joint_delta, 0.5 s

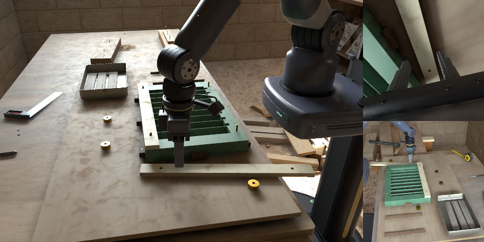R joints -27 50 87 0 44 -144, 478 211 82, 0 -1 -100, 15 99 -1, 52. Torso joints 519. Base. Camera 564 835 520, -13 -87 -48, -99 15 0

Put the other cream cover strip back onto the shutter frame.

R455470593500437545500 B500500500
